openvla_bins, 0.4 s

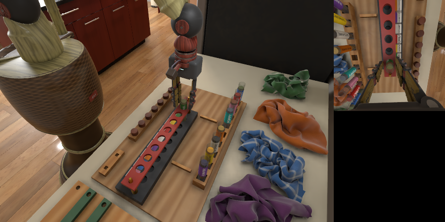R 61 -33 695, 3 71 71, -87 -33 37, 39. Camera 595, -4 -71 -70

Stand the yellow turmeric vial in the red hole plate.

128 113 111 128 128 128 75
